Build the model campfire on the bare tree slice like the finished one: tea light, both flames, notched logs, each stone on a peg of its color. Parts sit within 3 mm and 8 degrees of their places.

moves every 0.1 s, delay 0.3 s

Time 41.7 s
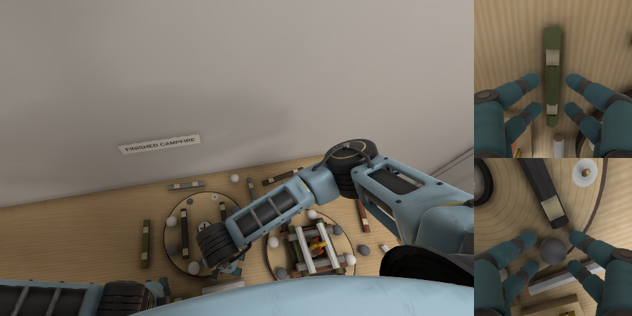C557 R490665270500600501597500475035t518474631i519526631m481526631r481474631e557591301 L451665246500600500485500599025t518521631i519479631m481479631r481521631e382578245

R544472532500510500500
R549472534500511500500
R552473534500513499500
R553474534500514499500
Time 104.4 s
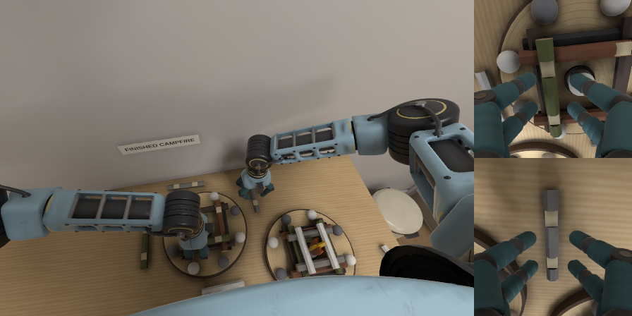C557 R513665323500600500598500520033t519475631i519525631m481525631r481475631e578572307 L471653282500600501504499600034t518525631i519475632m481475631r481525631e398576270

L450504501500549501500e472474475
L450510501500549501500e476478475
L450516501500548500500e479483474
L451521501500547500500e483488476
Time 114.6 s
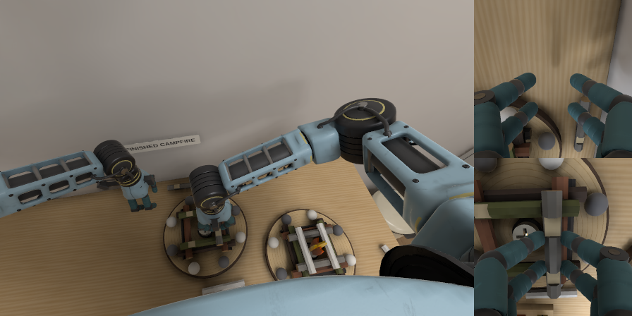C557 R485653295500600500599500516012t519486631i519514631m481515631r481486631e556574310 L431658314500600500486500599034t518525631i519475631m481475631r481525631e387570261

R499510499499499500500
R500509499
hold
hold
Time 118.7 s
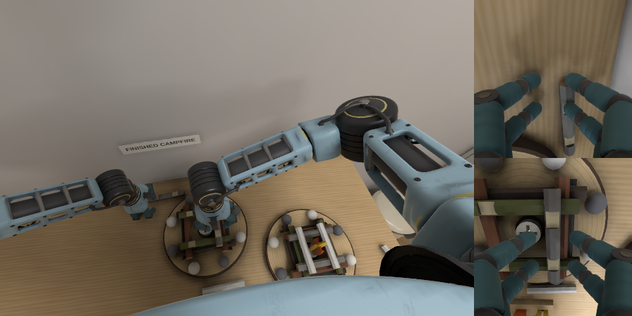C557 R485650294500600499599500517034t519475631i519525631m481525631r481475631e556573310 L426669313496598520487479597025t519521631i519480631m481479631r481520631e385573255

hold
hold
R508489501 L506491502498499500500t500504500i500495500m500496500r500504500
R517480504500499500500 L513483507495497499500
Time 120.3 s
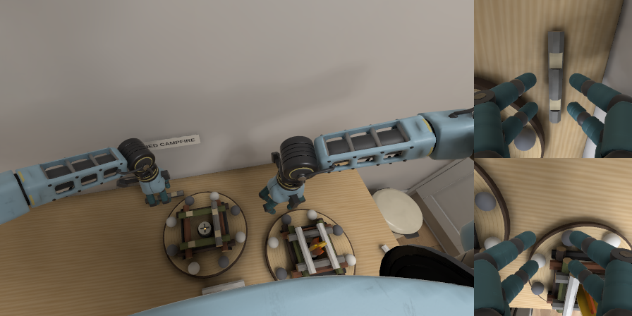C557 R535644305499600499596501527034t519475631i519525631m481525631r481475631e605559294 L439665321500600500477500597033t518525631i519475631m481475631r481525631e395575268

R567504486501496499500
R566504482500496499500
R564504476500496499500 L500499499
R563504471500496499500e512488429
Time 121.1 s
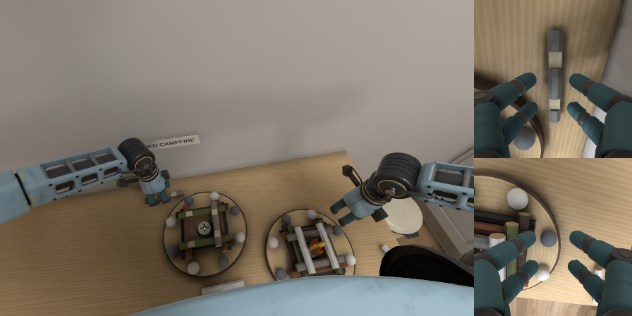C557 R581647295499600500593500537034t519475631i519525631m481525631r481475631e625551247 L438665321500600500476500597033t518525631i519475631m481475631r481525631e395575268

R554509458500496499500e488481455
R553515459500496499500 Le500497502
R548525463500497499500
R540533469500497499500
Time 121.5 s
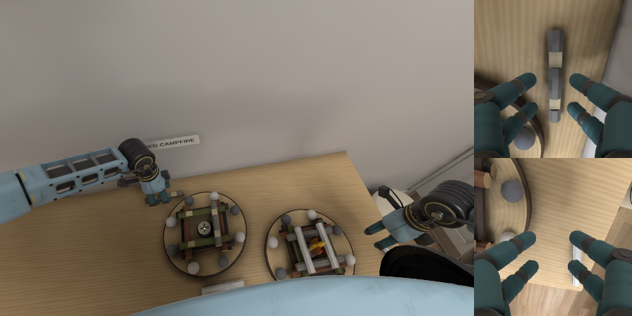C557 R600650281499600500591501541034t519475631i519525631m481525631r481475631e622544227 L438665321500600500476500597033t518525631i519475631m481475631r481525631e395575269

R527535479
R515531488
R505519495
hold
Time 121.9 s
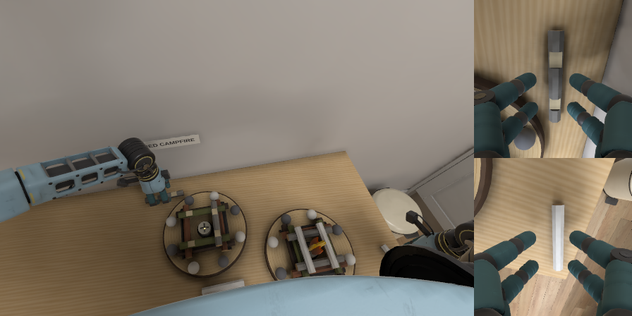C557 R615660270499600500590501544034t519475631i519525631m481525631r481475631e621543225 L438665322500600500476500597033t518525631i519475631m481475631r481525631e395574269

R499501499
hold
hold
hold
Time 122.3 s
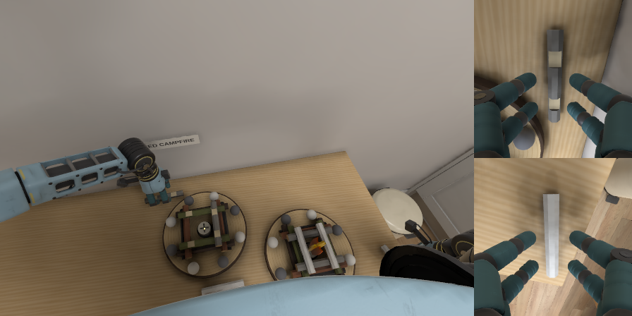C557 R616665269500600500590500544034t519475631i519525631m481525631r481475631e622545228 L438665321500600500476500597033t518525631i519475631m481475631r481525631e395574269

hold
L498500499
R498499499
hold
R498500499 L498500499
hold
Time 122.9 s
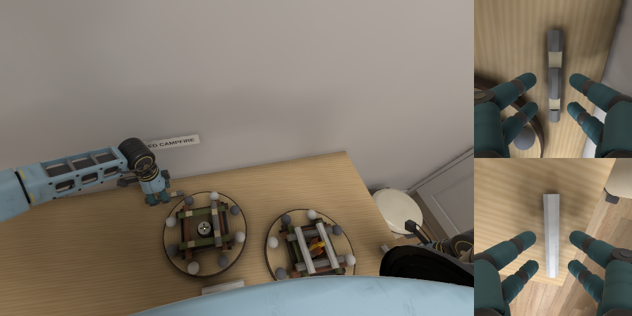C557 R616665269500600500590500544034t519475631i519525631m481525631r481475631e622545228 L438665321500600500477500597033t518525631i519475631m481475631r481525631e395574269

L499500499
hold
L500504499t500494500i500505500m500505500r500494500
L500512499
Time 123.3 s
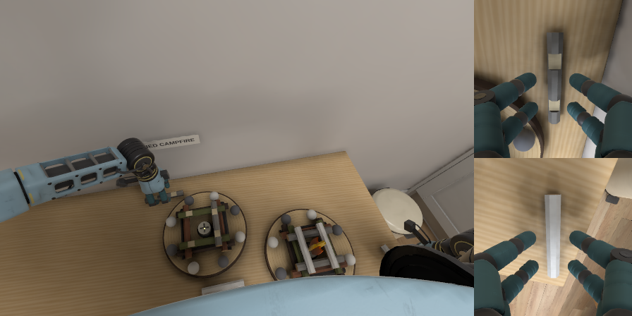C557 R616665269500600500590500545034t519475631i519525631m481525631r481475631e623545228 L438665321500600500476500597033t518525631i519475631m481475631r481525631e395574269

L500517499t500494500i500505500m500505500r500494500
L499518498t500494500i500505500m500505500r500494500
L500514499t500494500i500505500m500505500r500494500
Lt500494500i500505500m500505500r500494500
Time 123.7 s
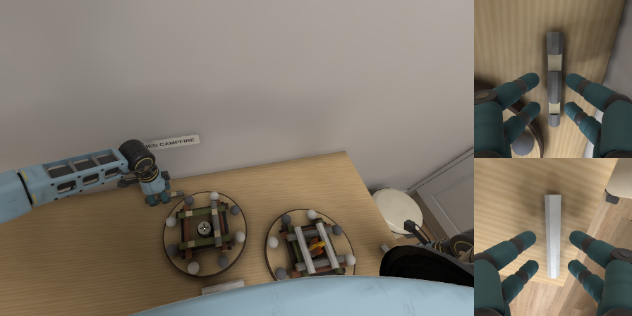C557 R616665269500600500590500545034t519475631i519525631m481525631r481475631e623545228 L438668321500600500476500597024t518519631i519479631m481479631r481519631e396575269

Lt500494500i500505500m500505500r500494500
Lt500497499i500503499m500503499r500496499
Lt500493497i500511496m500510496r500490496
Lt500489495i500517493m500517493r500484492
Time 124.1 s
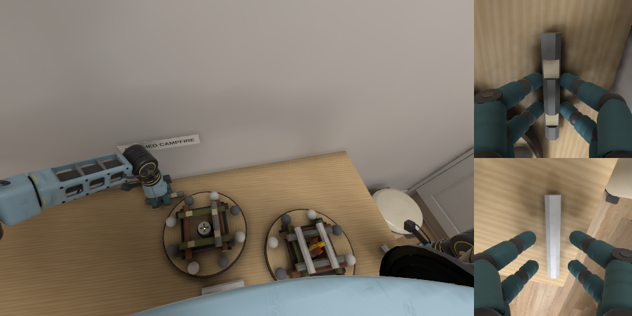C557 R616665269500600500590500544034t519475631i519525631m481525631r481475631e622545228 L438672321500600500477500597014t518513632i519483632m481483632r481514632e398577270

L500493498t500488494i500519491m500519492r500482491
L501482497500502499500i500519492m500518492
L504467494500509499500
L510454488500518500500i500518492
L516447481500529500500
L522446475500537500500
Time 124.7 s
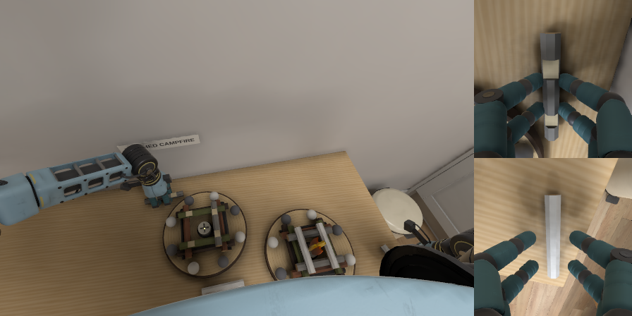C557 R616665269500600500590500544034t519475631i519525631m481525631r481475631e623545228 L438668321500600500478500597012t518512631i519484631m481484631r481513631e395575269

L525452472499543500500
L526461471499545500500
L527472470499546500500e500485505
L527484470499546500500e503489507
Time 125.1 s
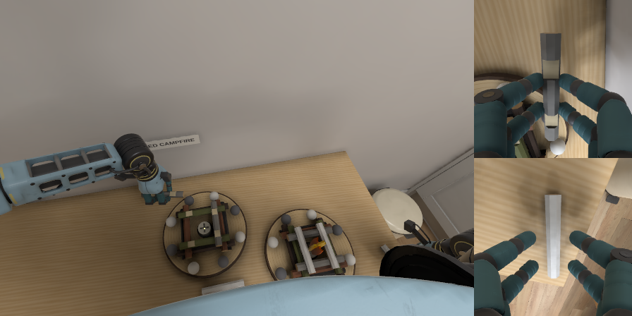C557 R616665269500600500590500544034t519475631i519525631m481525631r481475631e623545228 L444651315500600501512499599012t518512631i519484631m481484631r481513631e390567267

L527496470499546500500
L526507470499546500500
L526515470500545500500
L525522471500544500500
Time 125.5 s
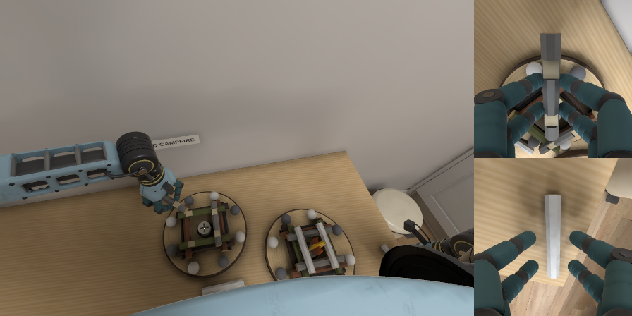C557 R616665269500600500590500544034t519475631i519525631m481525631r481475631e623545228 L454642305500600500562500578012t518512631i519484631m481484631r481513631e391563269

L522523475500537499500
L516522481500527499500
L509517489500516499500
L503510494
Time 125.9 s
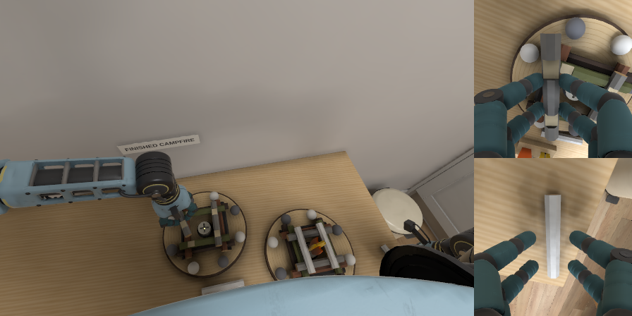C557 R616665269500600500590500545034t519475631i519525631m481525631r481475631e622545228 L463647295500600500594500535012t518512631i519484631m481484631r481513631e396566273

hold
hold
Lt500490496
hold
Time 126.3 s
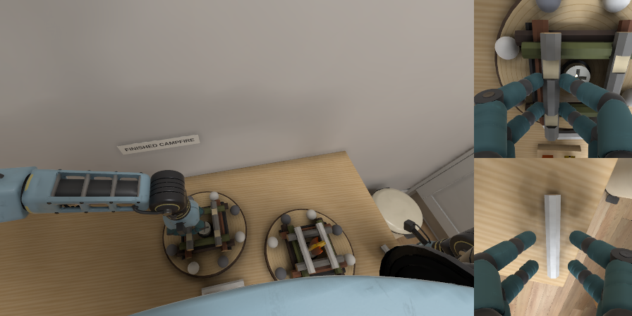C557 R616665269500600500590500545034t519475631i519525631m481525631r481475631e622545228 L466653291500600500599500516012t518512631i519484631m481484631r481513631e397568274

R499503500t500505500i500495500m500496500r500505500e502500508 L500502499
R499511500e504503519 L499506499500499500500
R499517501t500505500i500494500m500496500r500505500e506504527 L499509500499499500500e503502502
R499518501t500505500i500495500m500496500r500505500e505506526 L499510500
R499513500t500505500i500495500m500496500r500505500e503506519 L500507500
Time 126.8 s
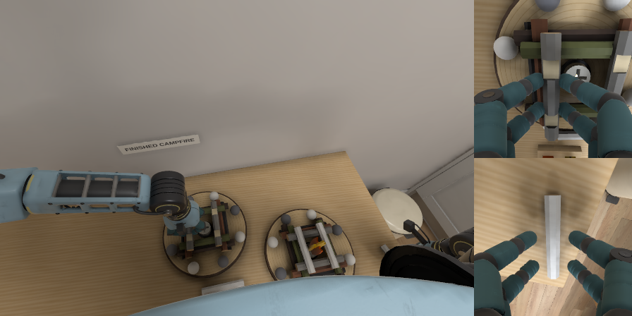C557 R616666269500600500590500544027t519478631i519522631m481523631r481478631e623545231 L466654292500600500599500517012t518512631i519484631m481484631r481513631e398569274

Rt500505500i500495500m500496500r500505500e502502511
Rt500505500i500495500m500496500r500505500
Rt500502500i500499500m500496500r500505500 L499500498
R500500499t500499500m500496500r500502500
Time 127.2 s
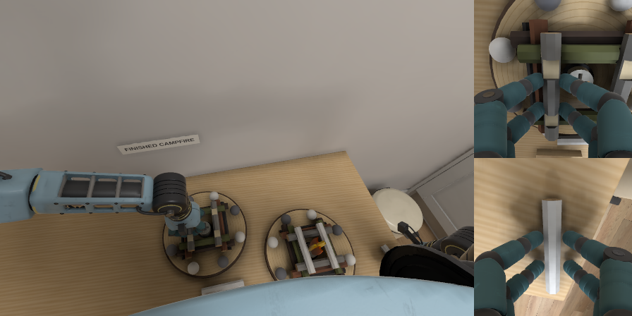C557 R615671269500600500590500544016t519484631i519517631m481518631r481484631e624547238 L466656292500600499598500517012t518512631i519484631m481484631r481513631e399569274

Rt500504498i500492497m500495498r500506498
R499493500t500509497i500485494m500488496r500512495 Lt500495498i500509497m500509497r500491497
R496481501500499500500t500513495i500480492m500483493r500518492e498486492 Lt500499500i500499500m500499500r500499500
R488468507500497500500 Lt500502500i500498500m500498500r500502500
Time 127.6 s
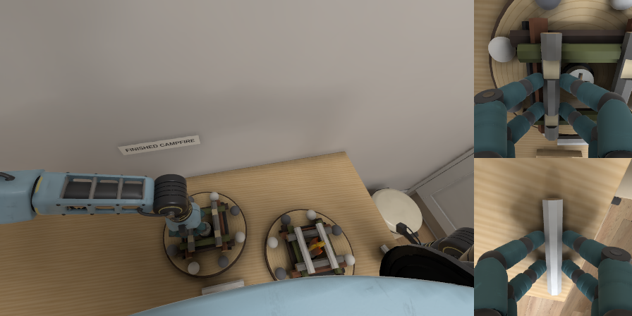C557 R616672270500600500590500544015t519484631i519516631m481516631r481485632e625548239 L466657292500600499598500517012t518513631i519484631m481484631r481513631e399570274

R476460516500493500500r500517492 Lt500504500i500496500m500496500r500504500
R463461526500490500500 L499499499t500507500i500495500m500495500r500507500
R453468533500487500500 L499496499t500507500i500495500m500495500r500507500
R448478537500485500500 L501491498500501500500t500504500i500499500m500499500r500504500
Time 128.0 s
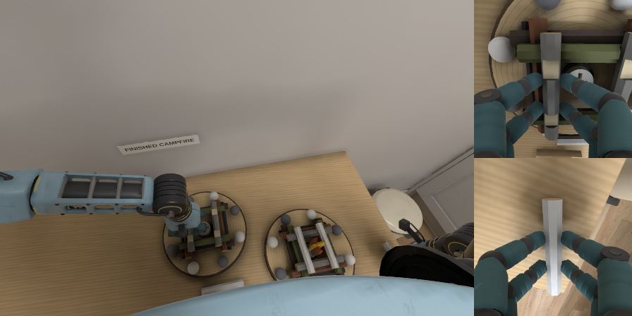C557 R612663272500600500588500547012t519486631i519515631m481515631r481487631e623542235 L466657292500600499598500517017t518515631i519481631m481481631r481515631e398569274

R445485540500484500500 L502485496501504500500
R444489540500484500500 L506479490501511500500
R442491539500484500500 L511475481502522500500
R441492536501484501500 L517474471502532501500
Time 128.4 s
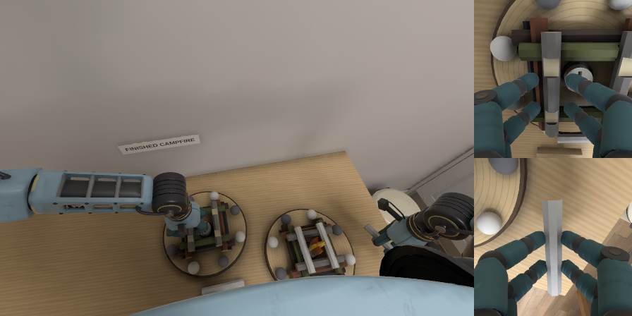C557 R596654284500600500579500561012t519486631i519515631m481515631r481487631e625544240 L467654291500600499599500516027t518521631i519478631m481478631r481521631e398568275

R440492533501484501500 L520476466502539501500
R438492531501484501500 L522482464502542501500
R437491528500483500500 L522490463502543502500
R435491524500483500500e474521560 L522500463502543502500
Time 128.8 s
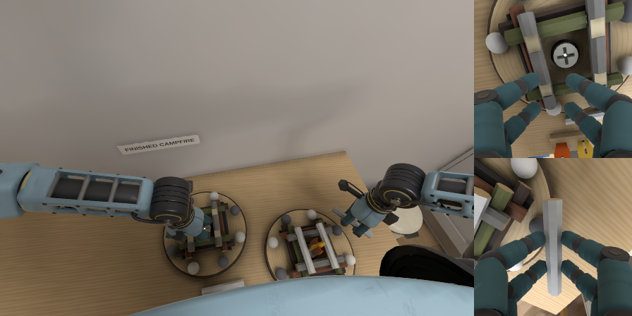C557 R576651298500600500566500575012t519486631i519515631m481515631r481487631e624552258 L472645283500600502599501483026t518521631i519479631m481479631r481521631e400564277

R434491521500483500500e469517559 L522510464502542502500
R433492516501483501500e464514556 L522521463501542502500
R432492511501483501500e458513553 L522532463501542503500
R431492506501483501500 L521538464501541503500
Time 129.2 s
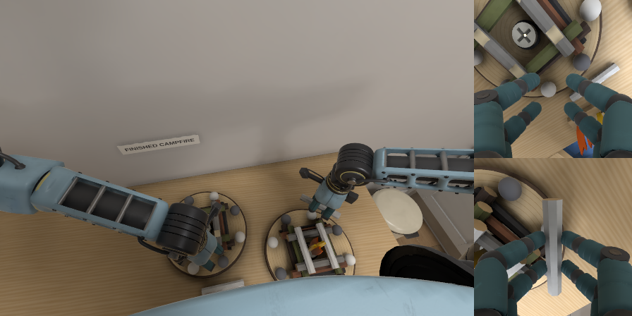C557 R553649307500600499549500587012t519486631i519515631m481515631r481487631e616560279 L480644271499600505577504436026t518521631i519479631m481479631r481521631e410564283

R431492502500483500500 L519540467501537503500
R431491497500483500500 L515536474501530502500
R431491492500484501500 L510529482501520501500
R431492488500484501500 L506520489500511500500
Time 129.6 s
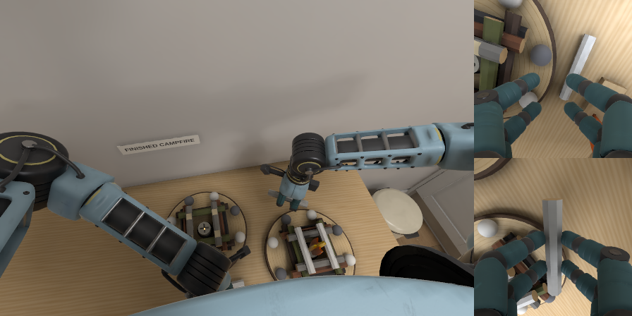C557 R530646310500600500530500595012t519486631i519515631m481515631r481487631e600564297 L487656259498600507537508408026t518521631i519479631m481479631r481521631e426571287

R431492486500484501500 L502510495500505500500
R431493485501484501500
R432495485501484501500
R433500485500485501500
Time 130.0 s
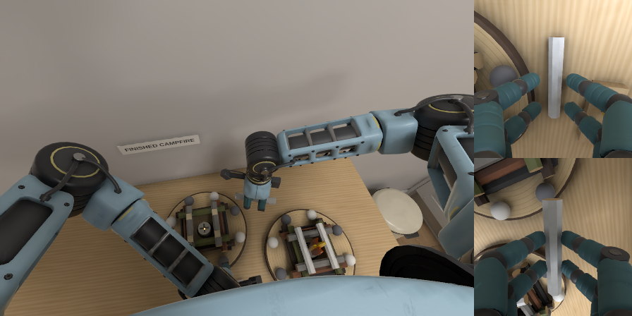C557 R506644307500600499511501599012t519486631i519515631m481515631r481487631e580568308 L490665254498600508519509402026t518521631i519479631m481479631r481521631e434576286

R436508485500485501500
R448515488500488501500
R465521491501492501500
R483520495501496501500
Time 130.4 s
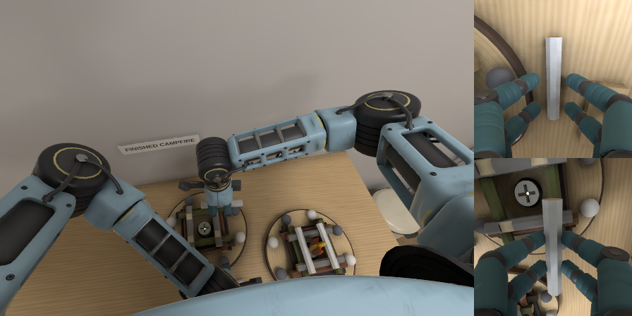C557 R483644303501600499493501600012t519486631i519515631m481515631r481487631e557571311 L490665254498600508519509402026t518521631i519479631m481479631r481521631e434576286

hold
R500505499500499501500 L501500499
hold
hold
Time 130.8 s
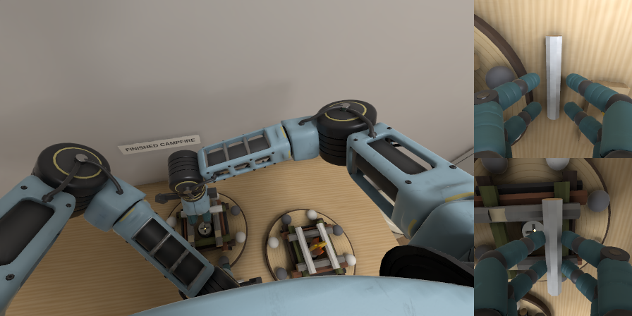C557 R474650300500600500485500599012t519486631i519515631m481515631r481487631e547575309 L490665254498600508519508402026t518521631i519479631m481479631r481521631e434576286

hold
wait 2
R501500499
Rt500511496m500483492 L501500499
hold
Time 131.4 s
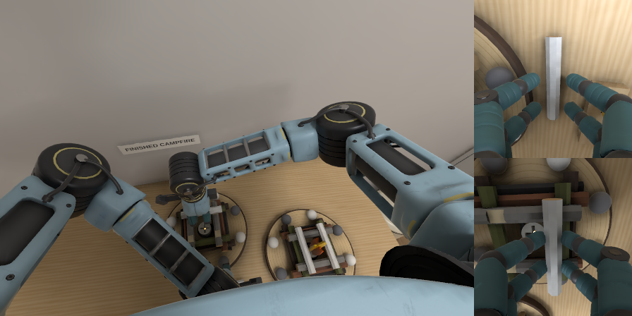C557 R474650300500600500485500599012t519486631i519515631m481515631r481487631e547575309 L490665254498600508519508402026t518521631i519479631m481479631r481521631e434576286

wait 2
R500504500500499500500 L501507498
R499508500500498500500 L502515498
R499510499 L502519498
R499509499 L502517498
L501511498
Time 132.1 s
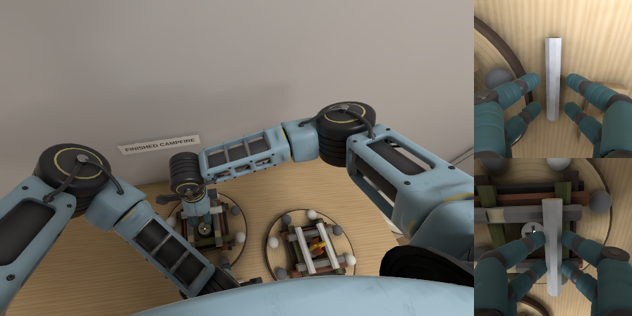C557 R474651301500600500484500599012t519486631i519515631m481515630r481487631e547575309 L491666254498600508519509402026t518521631i519479631m481479631r481521631e435577286

hold
hold
L500500500
hold
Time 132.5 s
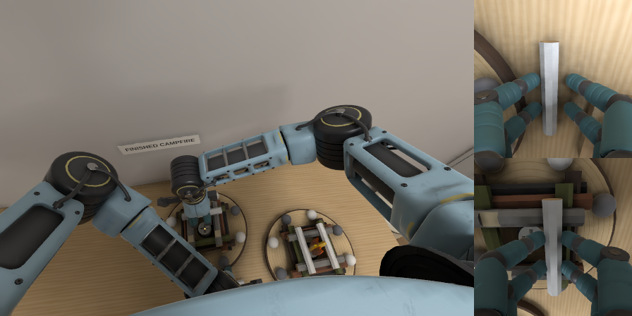C557 R474654301500600500483500599012t519486631i519515631m481515630r481487631e547576308 L491672254498600508519508402026t518521631i519479631m481479631r481521631e436580285

hold
hold
Rt500505498i500491497m500492497r500509497 L500500501t500496500i500505500m500505500r500494500
Rt500499500i500499500m500499500r500499500 L500500502
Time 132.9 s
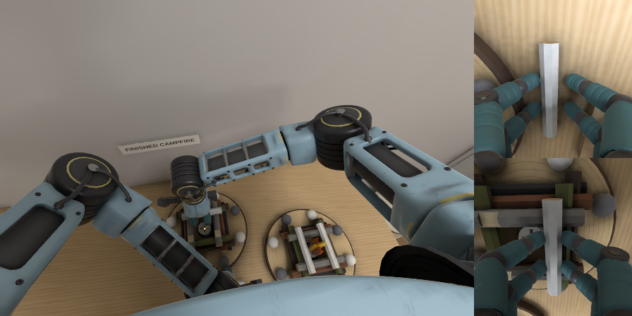C557 R474654301500600500483500599012t519486631i519515631m481515630r481487631e547576308 L491672254498600508519508402026t518521631i519479631m481479631r481521631e436580285

Rt500498500i500502500m500502500r500498500 Lt500496500m500505500
Rt500496500i500504500m500504500r500496500 L500500501t500495500i500505500m500505500r500494500
R500498499t500491500i500510500m500510500r500490500 Li500505500m500505500r500494500
R500493499t500491500i500510499m500510500 Lt500498500i500502500m500500499r500499500
R500485499t500494500i500506499m500505500 Lt500497498i500507497m500507497r500492497
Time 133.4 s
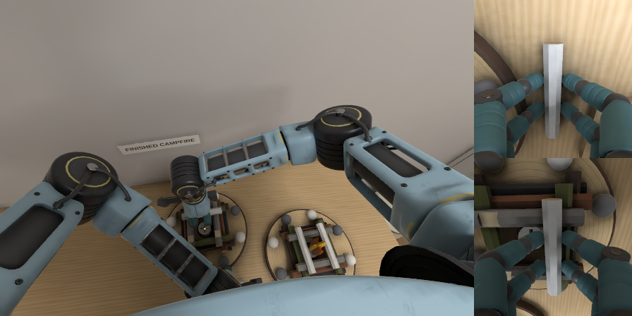C557 R474654301500600500483500599017t519483631i519517632m481518631r481484631e547576308 L491672254498600508519508402016t518516631i519483631m481484631r481516632e436580285

R501481499r500497500 Lt500492496i500513494m500515494r500486493
R501484499 Lt500489495i500518492m500520492r500481491
Lm500519492
R500497499 Li500516493
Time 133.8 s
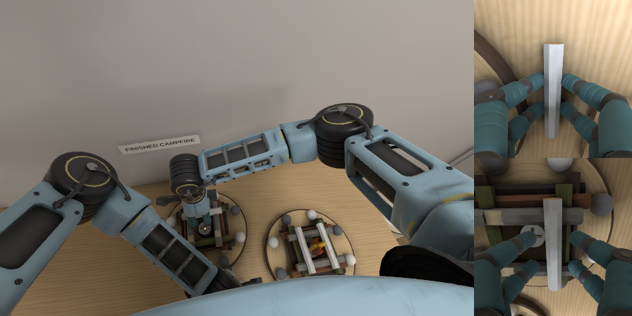C557 R474650301500600500483500599034t519475631i519525631m481525631r481475631e547575309 L491672255498600508519508402013t518515630i519485631m481484631r481514631e436580285

hold
hold
R508494505t500497500i500503500m500503500r500497500 L498487502
R517488512 L496474507
R530480521 L492461517
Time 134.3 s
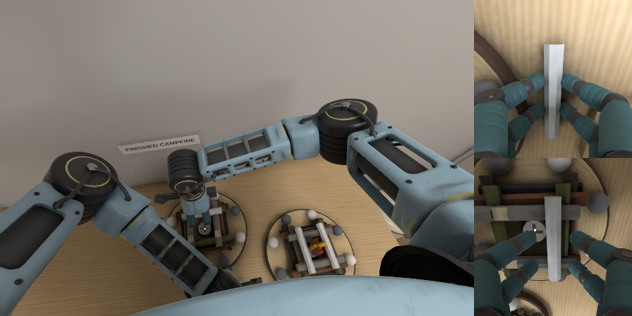C557 R474648300500600500483500599034t519475631i519525631m481525631r481475631e547574309 L491672255498600508519508402012t518514630i519485630m481485631r481514631e436580285

R538476528 L487455529
R544472531 L482454539
R545471532 L479458546500501500500
R545470533 L477469551
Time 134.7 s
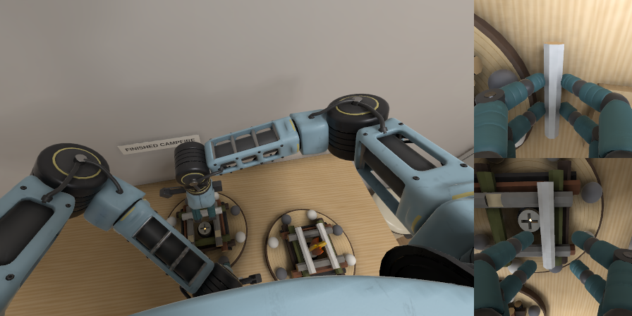C557 R480644305500600500483500599039t519472631i519528631m481528631r481473631e557570311 L489663258498600508519508402012t518514630i519485630m481485631r481514631e431571288

R545471532 L476481552
R544473531 L480495543
R541476529 L486504531
R532486522 L492506516
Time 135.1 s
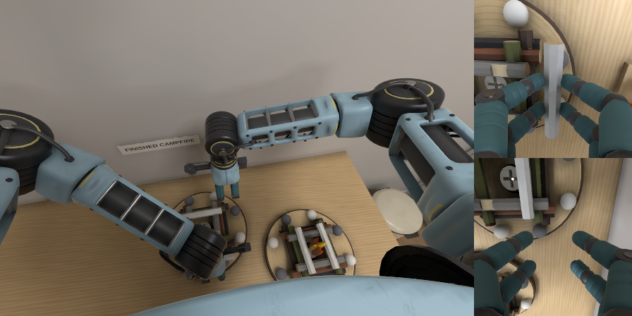C557 R496634317499600500483500599040t519472631i519528631m481528631r481472631e573563311 L482650274499600508518508402012t518514630i519485630m481485631r481514631e418556287

R522495515
R511500507
L499500499
hold
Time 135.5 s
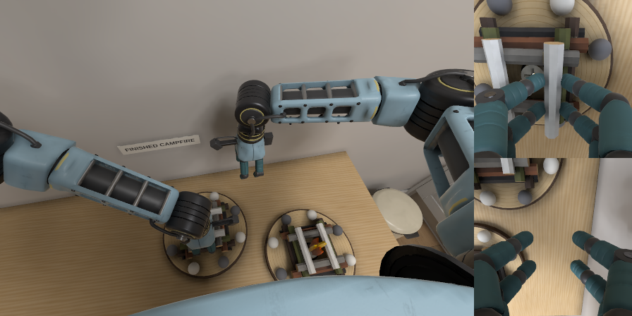C557 R509627326499600499483500599040t519472631i519528631m481528631r481472631e583559308 L477650285499600508518508402012t518514630i519485630m481485631r481514631e414554286

R500500499
L500500499
hold
L501504499
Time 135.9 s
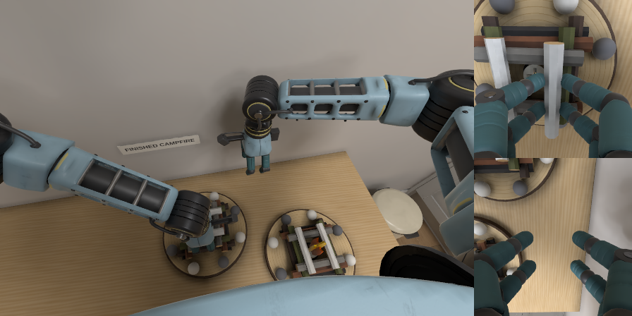C557 R511627328500600500483500599040t519472631i519528631m481528631r481472631e584559308 L477650285498600508518508402012t518514630i519485630m481485631r481514631e414554286

L501508499500499501500
L501510499
L500509499
hold
hold
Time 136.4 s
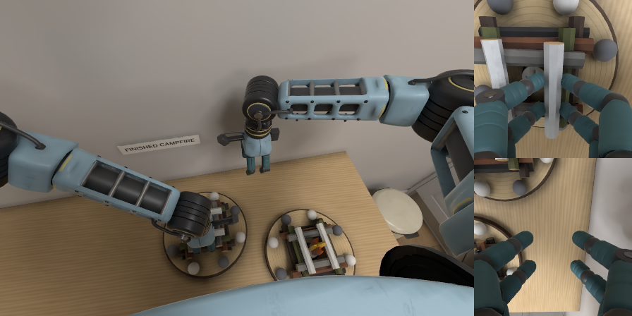C557 R511627328500600500483500599040t519472631i519528631m481528631r481472631e584559308 L477653285498600508519508402012t518514630i519485630m481485631r481514631e415556286

hold
Rr500501500 Lt500493498i500513495m500514495r500486495
Rt500504499i500495499m500494499r500506498 Lt500498499i500504498m500505498r500495498
Rt500502500i500498500m500498500r500502500 Lt500501500i500499500m500499500r500501500
Rt500504499i500494499m500494499r500507498 Lt500503500i500497500m500497500r500503500
Rt500499501i500501501m500501501r500499501 Lt500505500i500495500m500495500r500505500
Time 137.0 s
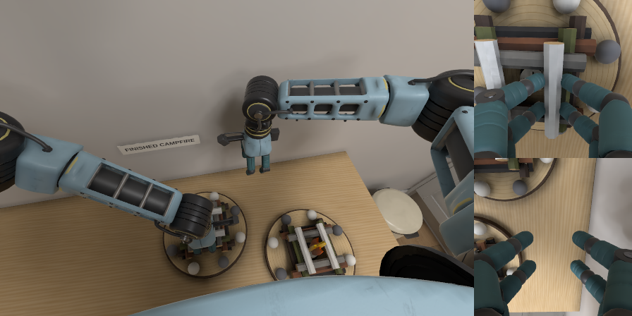C557 R511627328500600500483500599039t519472631i519528631m481528631r481473631e584559308 L477654285497600508519508402013t518515630i519485631m481485631r481514631e416557286

Rt500499501i500501501 Lt500507500i500494500m500494500r500508500
L500500499t500504501r500506500
Rm500501500 Lm500498500
Rr500499500 Lr500501500
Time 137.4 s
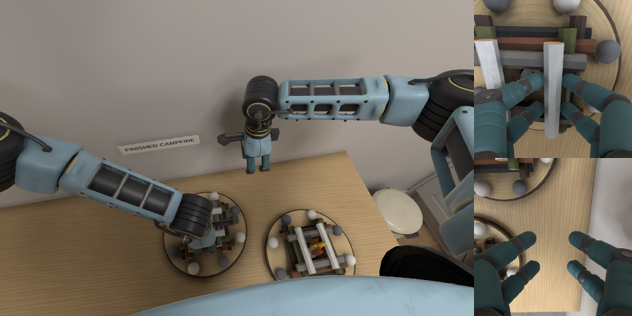C557 R511627328500600500483500599034t519475631i519525630m481524631r481477630e584559308 L477654285497600508519508402021t518519630i519481631m481481631r481518631e416557286

hold
Lt500501500
L500498499
L499493499
L499482499500498500500e497486500
L498472499500494499500
